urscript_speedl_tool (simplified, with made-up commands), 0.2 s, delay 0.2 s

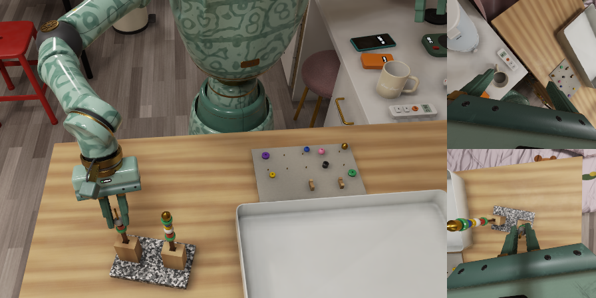R -199 694 400, 6 94 -32, -97 -1 -22, 17. L 528 594 939, 10 90 -42, -74 -22 -63, 110. Base. Camera 874, 0 77 64, 100 0 0

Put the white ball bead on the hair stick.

right: speedl(in_tool([0.000, 0.000, 0.000, 0.00, 0.00, 0.00]), a=5)
right: rq_move(191)
left: speedl(in_tool([0.000, 0.000, 0.000, 0.00, 0.00, 0.00]), a=5)
left: rq_move(0)
set_base([0.000, 0.000, 0.00])
